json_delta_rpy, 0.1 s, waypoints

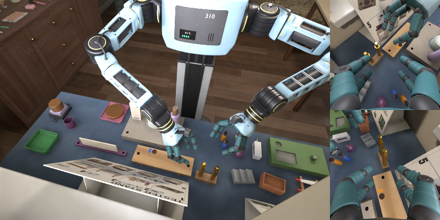R 535 45 139, 21 60 -77, 94 -33 0, 51, tips 19 -34 131, 19 33 131, -19 33 131, -19 -34 131. L 483 160 175, 40 -51 -76, -79 -62 0, 60, tips 18 38 131, 19 -38 131, -19 -38 131, -19 38 131. Base. Camera 870 44 792, -61 -15 -77, -23 97 0

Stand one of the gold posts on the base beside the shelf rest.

{"right": {"position": {"x": -0.4, "y": 4.9, "z": -0.7}, "rotation": {"roll": 0.4, "pitch": -0.3, "yaw": 0.2}, "thumb": {"thumb_x": 0.0, "thumb_y": -0.5, "thumb_z": 0.3}, "index": {"index_x": 0.0, "index_y": 0.0, "index_z": 0.4}, "middle": {"middle_x": 0.0, "middle_y": 0.4, "middle_z": 0.0}, "ring": {"ring_x": 0.0, "ring_y": 0.3, "ring_z": 0.1}}, "left": {"position": {"x": 24.3, "y": 53.1, "z": -36.0}, "rotation": {"roll": 0.6, "pitch": 0.2, "yaw": 6.6}, "grip": 0.55, "thumb": {"thumb_x": 0.0, "thumb_y": 1.0, "thumb_z": -0.1}, "index": {"index_x": 0.0, "index_y": -0.4, "index_z": -0.1}, "middle": {"middle_x": 0.0, "middle_y": -0.2, "middle_z": 0.0}, "ring": {"ring_x": 0.0, "ring_y": 1.4, "ring_z": 0.0}}, "base": {"forward": -0.3, "left": -0.1, "turn_left": 0.0}}
